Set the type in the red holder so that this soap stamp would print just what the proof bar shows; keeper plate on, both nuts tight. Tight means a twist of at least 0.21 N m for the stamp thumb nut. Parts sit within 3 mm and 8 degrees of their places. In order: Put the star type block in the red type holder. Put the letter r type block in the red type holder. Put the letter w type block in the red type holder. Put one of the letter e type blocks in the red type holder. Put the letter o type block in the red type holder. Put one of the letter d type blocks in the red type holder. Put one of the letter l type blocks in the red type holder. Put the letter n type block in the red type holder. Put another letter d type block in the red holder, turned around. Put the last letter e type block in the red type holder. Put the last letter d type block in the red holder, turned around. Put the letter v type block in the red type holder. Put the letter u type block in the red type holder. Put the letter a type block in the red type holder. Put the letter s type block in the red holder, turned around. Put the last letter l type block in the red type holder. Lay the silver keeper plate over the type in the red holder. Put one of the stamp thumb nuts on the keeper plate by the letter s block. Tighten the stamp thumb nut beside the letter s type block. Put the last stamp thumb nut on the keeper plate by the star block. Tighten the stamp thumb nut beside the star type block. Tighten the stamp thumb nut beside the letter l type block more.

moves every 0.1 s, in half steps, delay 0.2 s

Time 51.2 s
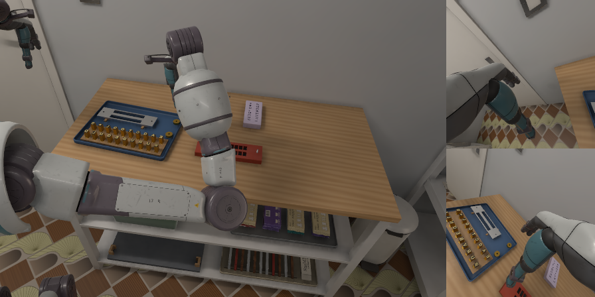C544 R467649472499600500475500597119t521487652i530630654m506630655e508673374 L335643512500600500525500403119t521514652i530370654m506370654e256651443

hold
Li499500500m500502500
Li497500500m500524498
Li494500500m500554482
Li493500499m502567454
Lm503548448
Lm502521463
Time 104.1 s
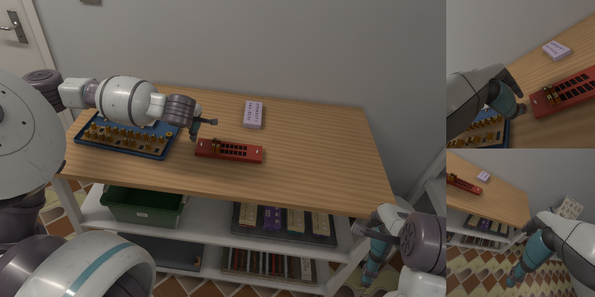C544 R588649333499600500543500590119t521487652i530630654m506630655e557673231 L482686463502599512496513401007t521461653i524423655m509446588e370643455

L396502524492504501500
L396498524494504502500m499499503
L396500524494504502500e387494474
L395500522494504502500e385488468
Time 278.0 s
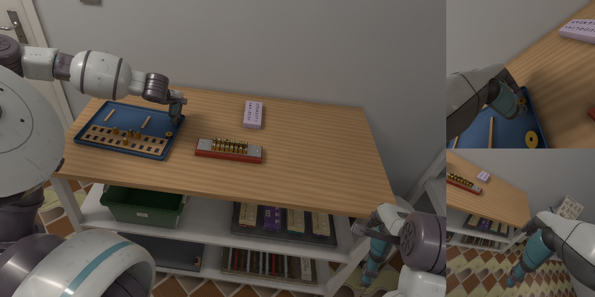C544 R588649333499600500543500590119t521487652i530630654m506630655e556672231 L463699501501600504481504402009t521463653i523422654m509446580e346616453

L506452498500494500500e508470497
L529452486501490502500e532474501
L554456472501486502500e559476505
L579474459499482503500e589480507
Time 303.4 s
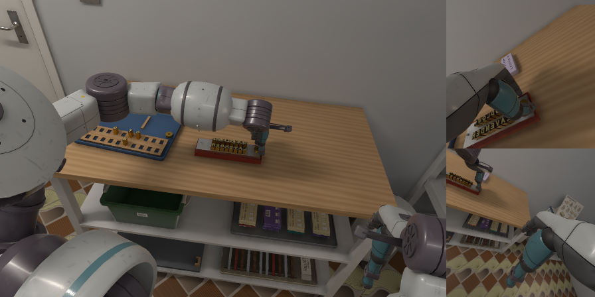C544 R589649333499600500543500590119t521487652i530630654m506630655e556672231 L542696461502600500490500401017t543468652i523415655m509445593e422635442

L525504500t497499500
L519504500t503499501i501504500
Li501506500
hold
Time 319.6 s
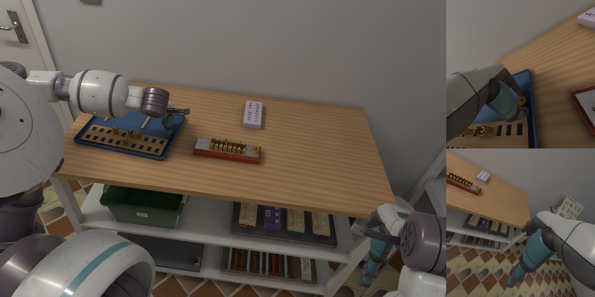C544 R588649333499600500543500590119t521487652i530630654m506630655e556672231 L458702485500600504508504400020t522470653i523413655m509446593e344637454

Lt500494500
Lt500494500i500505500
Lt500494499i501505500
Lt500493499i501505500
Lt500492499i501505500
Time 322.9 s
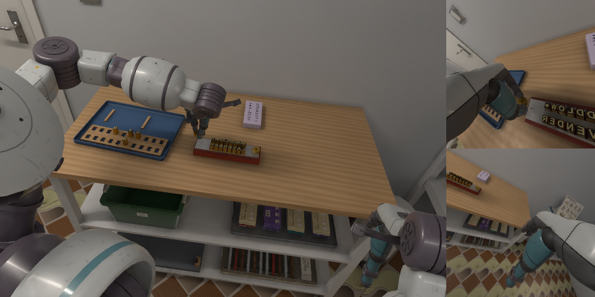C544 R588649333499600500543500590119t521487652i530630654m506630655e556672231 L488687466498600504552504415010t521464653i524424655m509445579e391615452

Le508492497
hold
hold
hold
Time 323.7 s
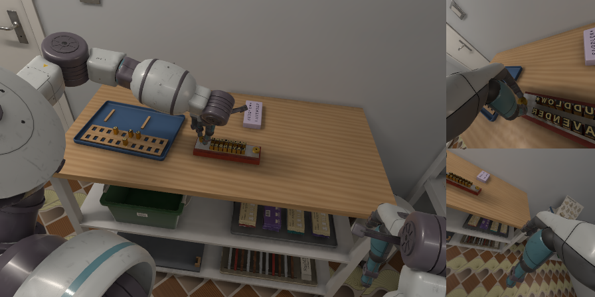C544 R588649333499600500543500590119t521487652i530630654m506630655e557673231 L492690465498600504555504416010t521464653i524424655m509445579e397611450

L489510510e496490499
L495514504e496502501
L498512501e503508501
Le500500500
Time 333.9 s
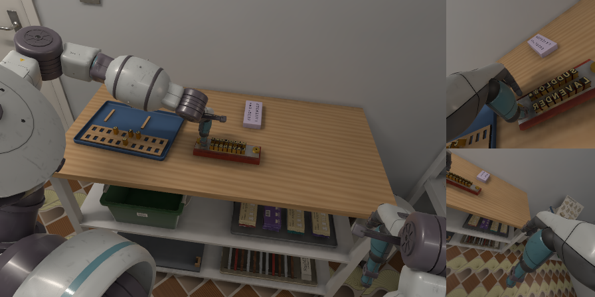C544 R588649333499600500543500590119t521487652i530630654m506630655e556673231 L493696469501600499486499401022t526473654i523415655m509446593e378610453

L466502453t493491499e478494499
L494502436t496492499e506492498
L527500461t500499500e529494498
L546500486t502501500
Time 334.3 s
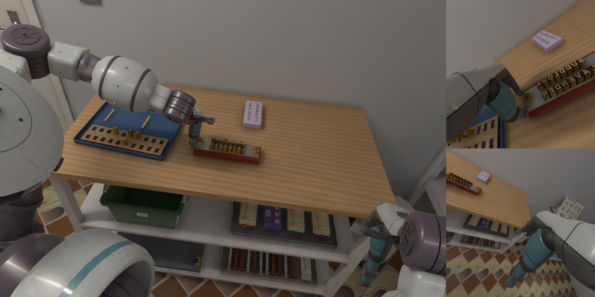C544 R587649334499600500543500590119t521487652i530630654m506630655e556672231 L485696464501600500486500401020t520470653i522414655m509446593e370609454

L554500485
L546502503i501508499
L530500549i501510498e523504498
L504500566i501506499
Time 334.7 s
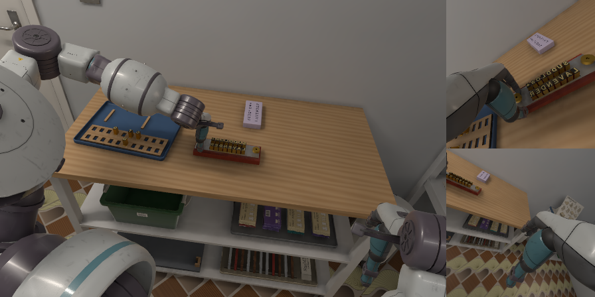C544 R588649333499600500543500590119t521487652i530630654m506630655e556672231 L493696461501600500486500401022t521470653i522408656m509446593e377609453

L476498540i500501500
L455500512i500498500
L449498512
L454500495t493496499i500498500e459496504
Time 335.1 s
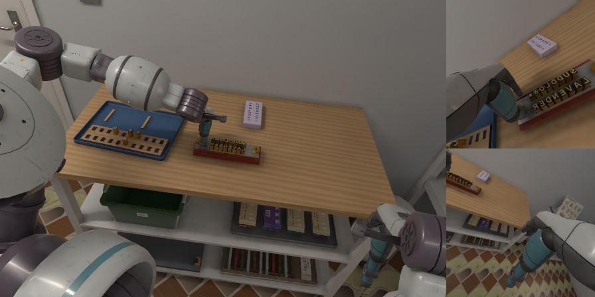C544 R588649333499600500543500590119t521487652i530630654m506630655e556673231 L493696470501600499486499401021t526472653i523416654m509446593e378610454

L466502453t493491499e480490498
L493502437t496492499e504492499
L524502460t500498500e529496498
L546500486t502501500
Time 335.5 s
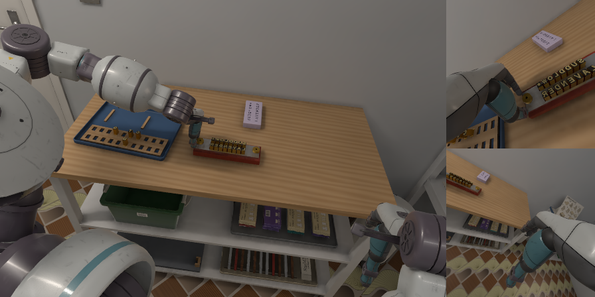C544 R587649334499600500543500590119t521487652i530630654m506630655e556672231 L485696464501600500486500401020t520470653i523414654m509446593e370609454

L554500485i501505500
L547502502i501509499
L532500548i501510499e523504498
L504500566i501506499
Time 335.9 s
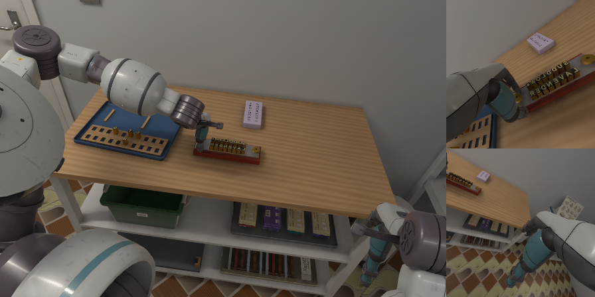C544 R588649333499600500543500590119t521487652i530630654m506630655e556672231 L493696461501600500486500401022t521470653i522408655m509446593e377609454

L474498541i500500501
L456500513i500498500
L449498512
L454500495t493496500e458496502
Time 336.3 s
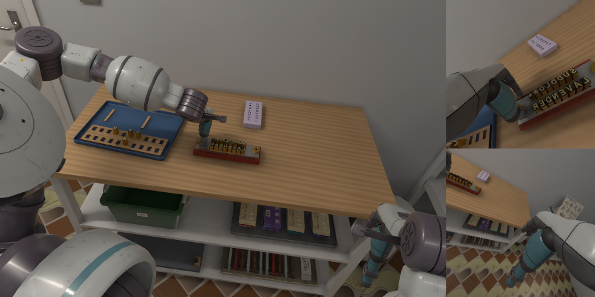C544 R588649333499600500543500590119t521487652i530630654m506630655e556672231 L493696470501600499486499401021t526472653i523415655m509446593e378610454

L466502453t492491499e480490498
L490502436t495492499e501488497
L518500460t500498500
L526500491t502500500
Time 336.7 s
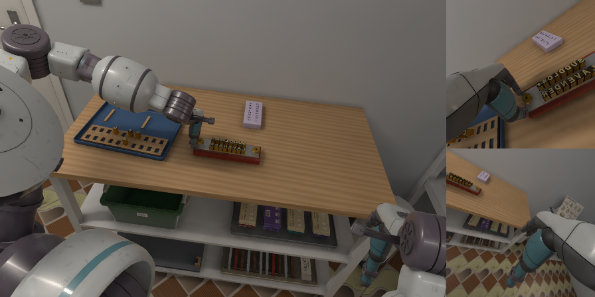C544 R587649334499600500543500590119t521487652i530630654m506630655e556672231 L485696464501600500486500401020t520470653i523414654m509446593e370609454

L521500499t502501500
Lt501501500i501507500
Li501508500
L502500495i501510499
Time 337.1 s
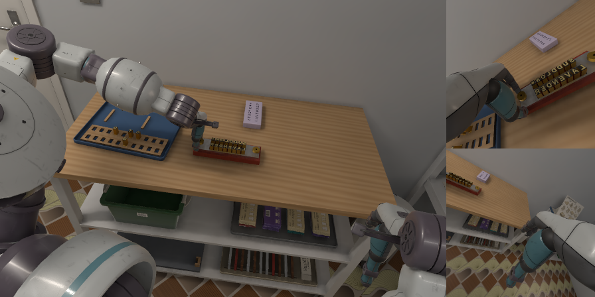C544 R588649333499600500543500590119t521487652i530630654m506630655e557673231 L488696463501600500487500401022t521469653i522408655m509446593e374609454

L516502490i501511499
L538502482i502512498
L547500500i502513498e541502496
L537502544i502515498e523504498
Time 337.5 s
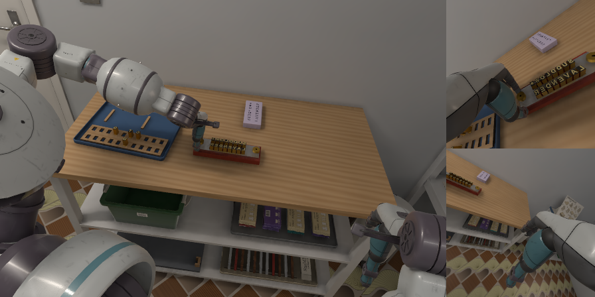C544 R588649333499600500543500590119t521487652i530630654m506630655e557673231 L490695462501600500487500401023t521470653i521407656m509446593e374609454

L507498563i501508499e498502501
L473502539i499496501
L454500514i499493501
L449500512i499493501
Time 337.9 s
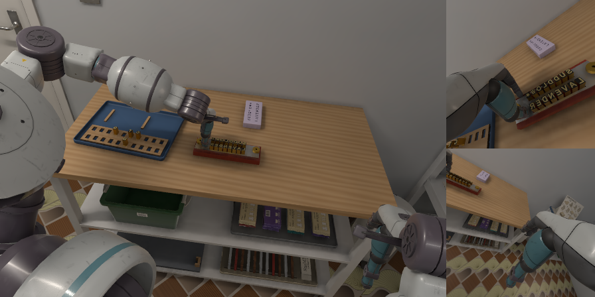C544 R588649333499600500543500590119t521487652i530630654m506630655e556672231 L495696469500600500486500401016t521470653i524422654m509446593e380610453

L454502495t493496499e459496504
L466502453t493491498e480492498
L494500436t497493499e506490498
L526500459t500499500e532500499
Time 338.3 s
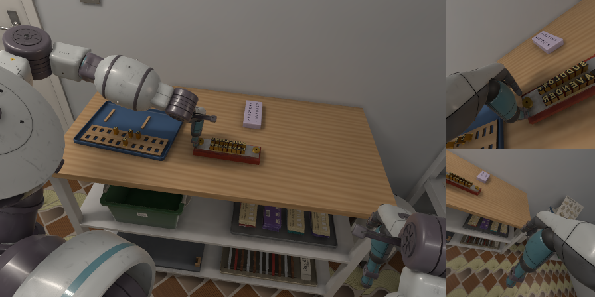C544 R588649333499600500543500590119t521487652i530630654m506630655e556673231 L486696469501600500486500401022t521472653i523414655m509446593e371610454

L546500486t502501501e548500498
L555502487i501506499e552502497
L548502504t501501500i501509499e539502497
L532500548i501511499e521506499
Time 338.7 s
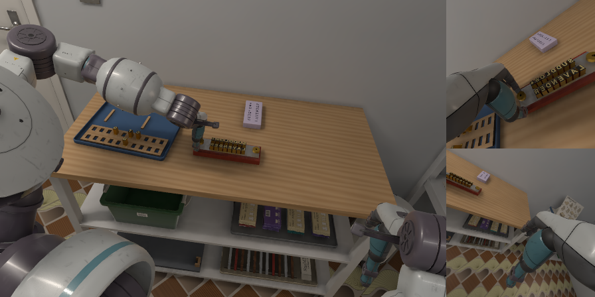C544 R588649333499600500543500590119t521487652i530630654m506630655e556672231 L490695462501600500487500401024t521470653i521406656m509446593e374609454

L506500566i501507499
L473502539i500501500
L456500513i500498500
L449498512
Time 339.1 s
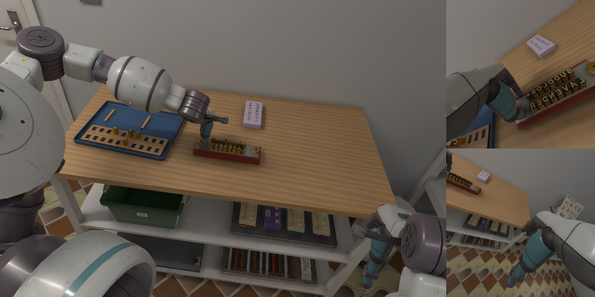C544 R588649333499600500543500590119t521487652i530630654m506630655e556673231 L495696469500600500486500401019t522471653i523417654m509446593e380610453

L454500495t494495499i500498500e458496502
L468502452t494490499e480490498
L494502436e508488497
L526500459t500499500
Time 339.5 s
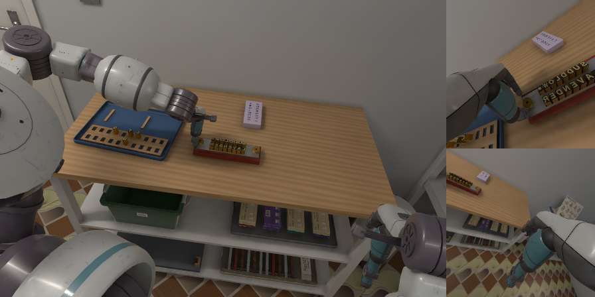C544 R588649333499600500543500590119t521487652i530630654m506630655e556673231 L486695469501600500486500401022t521472653i523414655m509446593e371610454

L546500486
L554502485t502502500
L547502502t501501500i501509499
L532500548i501511499e523504498
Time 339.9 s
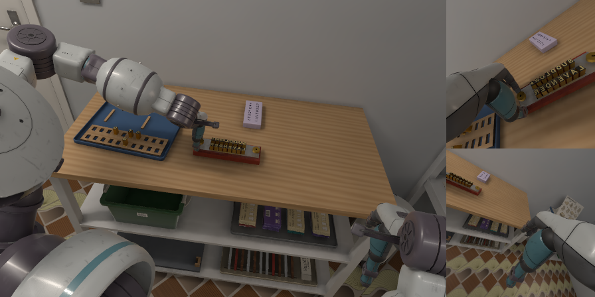C544 R588649333499600500543500590119t521487652i530630654m506630655e556672231 L490695462501600500487500401023t520469653i521406655m509446593e374609454

L504500566
L474500541i500500501
L456500513i500498500
L449500512
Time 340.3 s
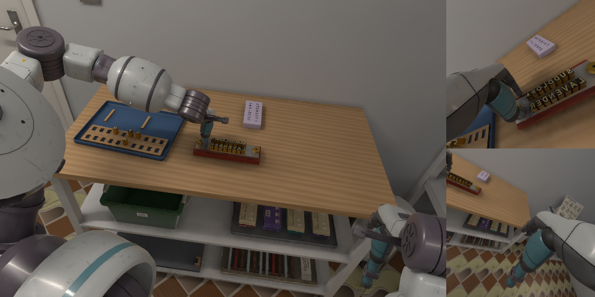C544 R588649333499600500543500590119t521487652i530630654m506630655e556672231 L495696469500600500486500401019t522471653i523417654m509446593e380610453

L454502495t494495499e458494502
L466502453t494491499i500499500e480490498
L494500436t497493499e508490497
L526500459t500499500e530498500
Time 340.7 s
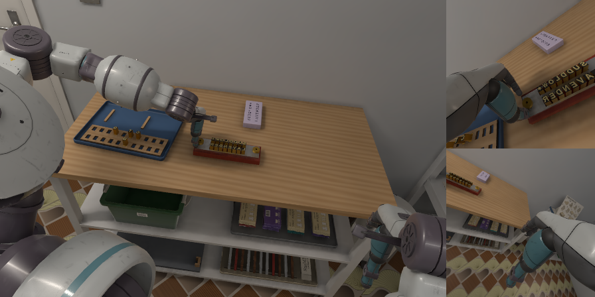C544 R588649333499600500543500590119t521487652i530630654m506630655e556673231 L486696469501600500486500401022t521472653i523415654m509446593e371610454

L546500486e546500499
L554502485
L546502503t501501500i501509499
L532500548i501510499e521506499
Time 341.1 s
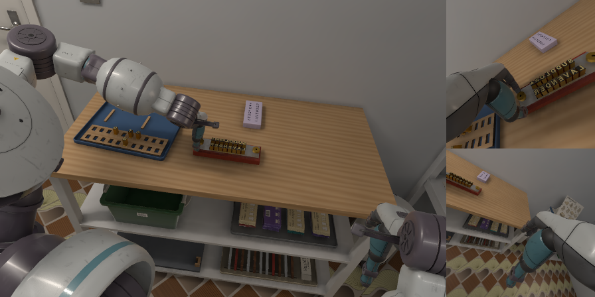C544 R588649333499600500543500590119t521487652i530630654m506630655e556672231 L490696462501600500487500401023t521469653i521406655m509446593e374609454

L504500566i501507499
L474500541i500501500
L456500513i500498500
L449500512
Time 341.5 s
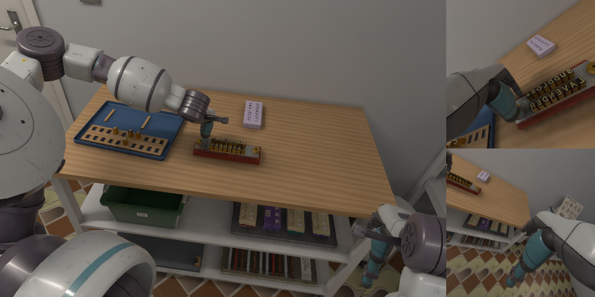C544 R588649333499600500543500590119t521487652i530630654m506630655e556672231 L495696469500600500486500401019t522471653i523417654m509446593e380610453

L454502495t493495499e458494502
L466502453t493491499e478490499
L492500435t497493499e503492497
L518500460t500499500e525496498
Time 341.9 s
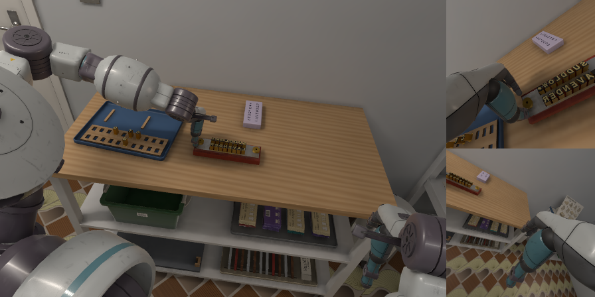C544 R588649333499600500543500590119t521487652i530630654m506630655e556673231 L486696469501600500486500401022t521472653i523414654m509446593e371610454

L527500493t502501500
L521502499
L509502497i501507500
Li501508499
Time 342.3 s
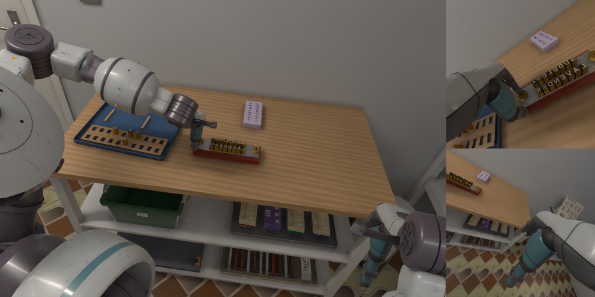C544 R588649333499600500543500590119t521487652i530630654m506630655e556673231 L488696463501600500487500401022t521470653i522408655m509446593e373609454

Li501509499
L516502490i501511499
L538502482i502512499
L549502500i502513498
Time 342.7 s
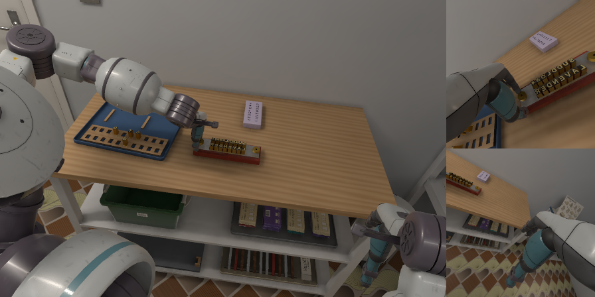C544 R588649333499600500543500590119t521487652i530630654m506630655e556672231 L488696463501600500487500401023t521470653i522408655m509446593e374609454

L539502544i502515498e529508498
L507500563i501510498e498502501
L474500541i499497500e469496502
L454502514i499493501
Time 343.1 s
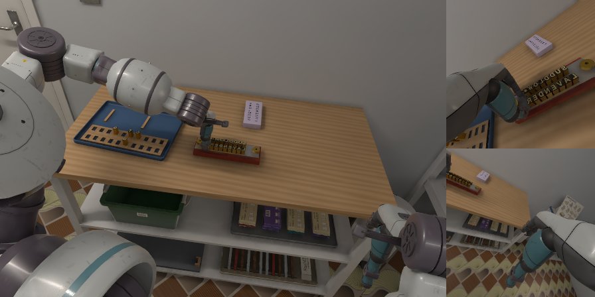C544 R588649333499600500543500590119t521487652i530630654m506630655e556672231 L496696467500600500486500401017t521470653i523420654m509446593e380610453

L449498512
L454502495t493496500
L467502454t493491499i500498500e477494502
L492502435e504492501
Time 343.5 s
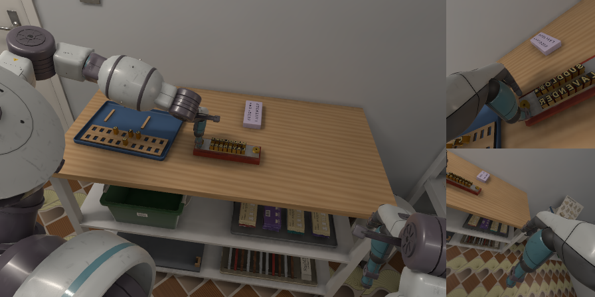C544 R588649333499600500543500590119t521487652i530630654m506630655e556672231 L488696470501600500486500401026t524477654i523415654m509446593e373610454

L518500460t500499499e525494498
L528500490t501501500
L522500501i501505500
Li501508500
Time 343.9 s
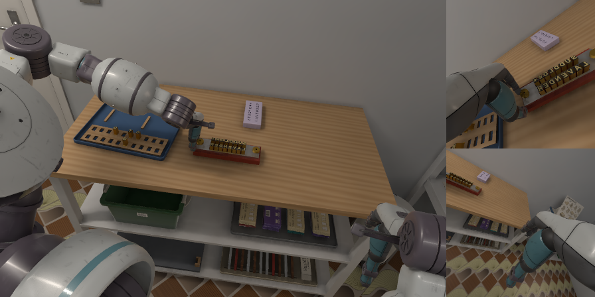C544 R587649333499600500543500590119t521487652i530630654m506630655e556672231 L486696462501600500487501401021t520469653i522408655m509446593e371609454

Li501509499
Lt501500500i502510499
L518502490i502511499
L540502482i502512498
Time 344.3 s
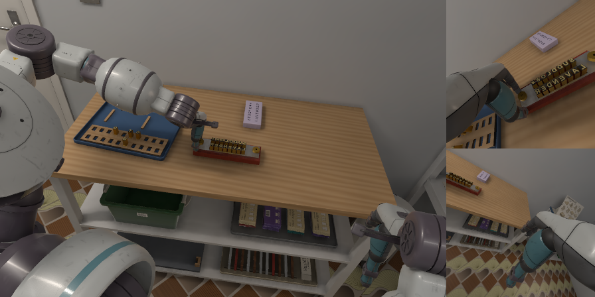C544 R588649333499600500543500590119t521487652i530630654m506630655e556672231 L488696462501600500487500401023t521470653i522408655m509446593e373609454

L549502500i502513498e545504497
L537502546i502516497e523504498
L508500565i501510498e496506501
L474498541i500499500e467498503
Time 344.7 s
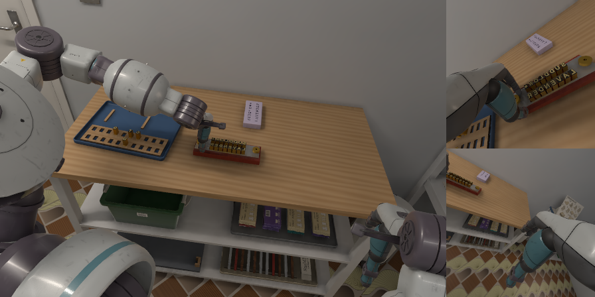C544 R588649333499600500543500590119t521487652i530630654m506630655e556672231 L495696463501600500486500401018t521470653i523417654m509446593e379610453

L453502512i499494501
L449500512i499492502
L454502495t492496499
L467502454t493492499e477494502
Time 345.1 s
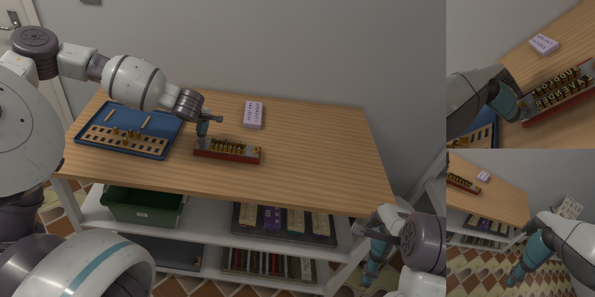C544 R588649333499600500543500590119t521487652i530630654m506630655e556672231 L490696469501600500486500401023t527476654i523418654m509446593e375610454

L493502437t497494499e504492501
L520498461t501499500e527494497
L529498492
hold
